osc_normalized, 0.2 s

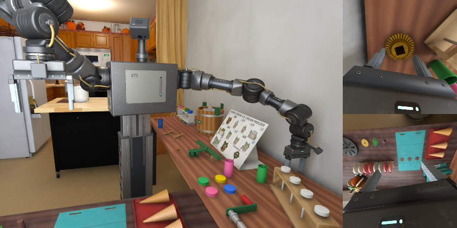R 494 -396 412, 0 0 -100, 0 100 0, 110. L 570 606 61, 0 0 -100, -15 -99 0, 75. Base. Camera 1104 -305 519, -89 41 -22, 41 91 3

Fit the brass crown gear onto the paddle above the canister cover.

[0.000, 0.000, 0.000, 0.000, 0.000, 0.000, -1.00, 0.001, 0.000, -0.131, 0.000, 0.000, 0.000, -0.36, 0.000, 0.000, 0.000]
